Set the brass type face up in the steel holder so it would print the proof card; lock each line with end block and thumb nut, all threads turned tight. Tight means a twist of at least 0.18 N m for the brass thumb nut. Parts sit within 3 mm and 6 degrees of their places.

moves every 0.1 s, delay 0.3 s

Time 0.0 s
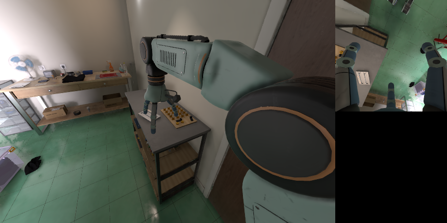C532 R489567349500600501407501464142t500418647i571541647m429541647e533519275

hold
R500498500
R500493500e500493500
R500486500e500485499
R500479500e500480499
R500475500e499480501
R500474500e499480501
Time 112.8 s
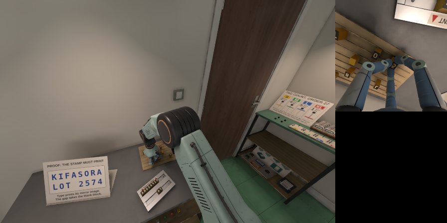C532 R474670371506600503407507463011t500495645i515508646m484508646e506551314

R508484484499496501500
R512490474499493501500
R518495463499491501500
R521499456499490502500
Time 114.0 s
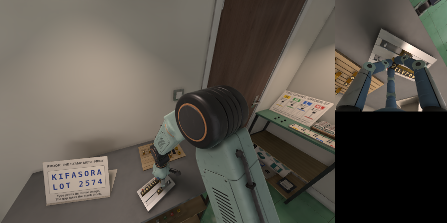C532 R492664333500600501424501435011t500495645i515509646m484509646e519527294

hold
R500500500
hold
hold
R501503500499500499500
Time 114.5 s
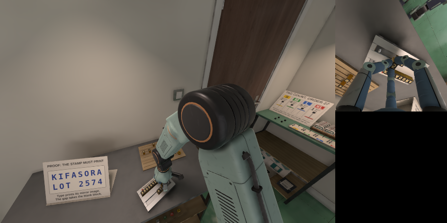C532 R493665330500600500425500433011t500495645i515509646m484509646e519527293

R501506501
R501508501
R500509500t499506497i485496493m514494493
R500509500
R500508500
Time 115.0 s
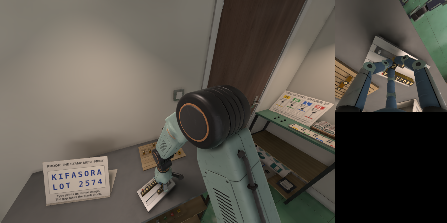C532 R494667330501600499425500433011t500495645i515509646m484509646e518528295

R500507500
R500505500
R498503499
R496502497
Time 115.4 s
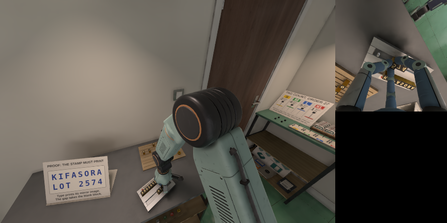C532 R494671330501600499425500433011t500495645i515509646m484508646e517530297

R494501495
R493500494
R494500495t499505497i486495493m515495493
R496500496
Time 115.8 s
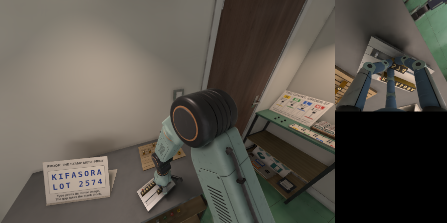C532 R492671329500600500426500433011t500495645i515509646m484508646e515531298

hold
hold
hold
Rt500502499i493498497m508498497
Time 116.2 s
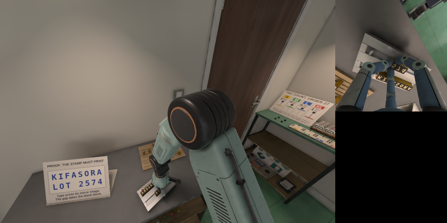C532 R490671327500600500426500433011t500495645i515509646m484508646e515531297

Rt500499500i499500500m501500500
Rt500498500i502501500m498501500
Rt500496500i503502500m497502500
Rt500486501i507504500m493504500
Rm493505500
Rt500490500i502501500m497503500
Rt500496500i498499500m503499500
